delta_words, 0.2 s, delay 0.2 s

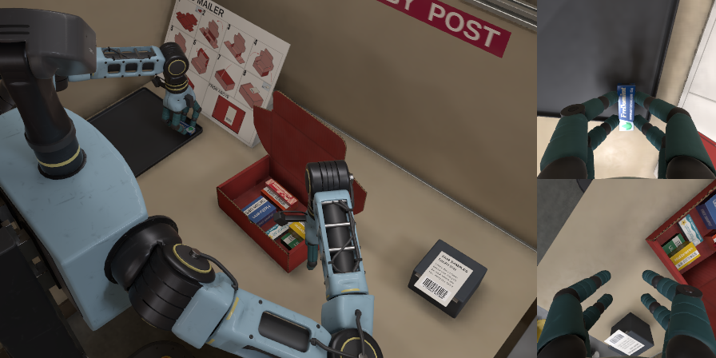R 99 953 631, 0 100 0, -2 0 100, 40, tips 18 -28 131, 19 28 131, -19 28 131, -19 -28 131. L -239 1087 1143, 0 100 0, 61 0 79, 17, tips 19 16 130, 19 -17 130, -19 -17 130, -19 17 130. Base. Camera 1919, 0 76 65, 100 0 0

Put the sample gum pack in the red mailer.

R right 0t500499500i500500500m500500500r500500500 L right 46 up 77 near 67 ccw 13 close 15t500490496i500517493m500516493r500483493 B500500500
